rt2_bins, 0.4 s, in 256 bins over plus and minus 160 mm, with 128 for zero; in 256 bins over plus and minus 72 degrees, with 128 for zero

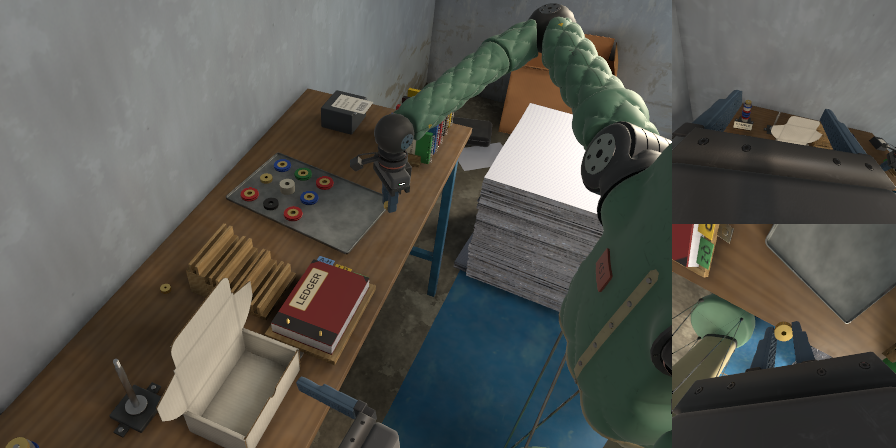R 487 -476 138, 0 -1 -100, 40 -92 0, 23. L 630 321 507, 88 -48 -7, -47 -88 12, 110. Base. Camera 543 626 1116, 5 -72 -69, -100 -6 -1

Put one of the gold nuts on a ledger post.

0 158 198 132 128 128 156 255 128 128 128 128 128 128 0 128 128 128
